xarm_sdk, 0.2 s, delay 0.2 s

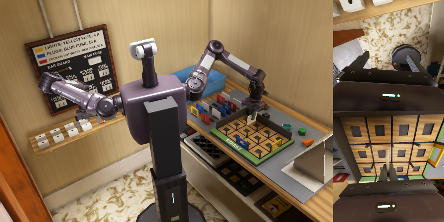R 114 -619 152, -3 8 -100, -94 -34 0, 5. L 443 350 151, 0 0 -100, 0 -100 0, 110. Base. Camera -1098 226 1189, 80 -20 -56, -30 -95 -8
right.set_servo_cartesian([113.8, -619.0, 152.5, 180.0, 4.6, -70.4])
right.set_gripper_position(41)
left.set_servo_cartesian([442.8, 350.3, 151.1, 179.9, 0.1, 0.0])
left.set_gripper_position(850)
base.move(0.0, 0.0, 0.0)

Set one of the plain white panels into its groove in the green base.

right.set_servo_cartesian([98.6, -623.2, 146.1, 179.9, 6.0, -73.9])
right.set_gripper_position(0)
left.set_servo_cartesian([443.2, 350.3, 151.0, 179.9, 0.1, 0.0])
